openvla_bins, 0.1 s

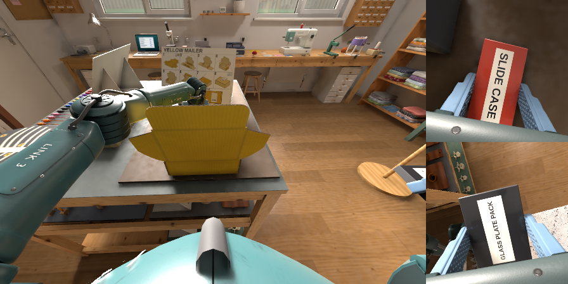R 439 88 274, 0 53 85, 100 1 -1, 72. L -82 -103 689, -10 41 91, 98 -14 17, 57. Base. Head 0 42. Camera 409, 0 -74 -67

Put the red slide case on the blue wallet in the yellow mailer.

128 128 128 128 128 128 148 128 122 123 128 128 128 114 128 128 128 128 128
